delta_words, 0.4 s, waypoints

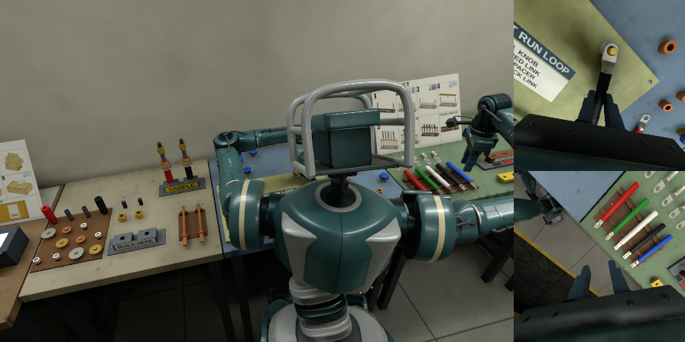R 644 637 798, 0 100 1, 32 -1 95, 33. L 164 766 923, 0 100 0, 74 0 67, 18. Base. Camera 822, -3 62 79, 100 6 0

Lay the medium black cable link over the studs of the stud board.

R right 0 L down 6 near 1 close 9 B500500500
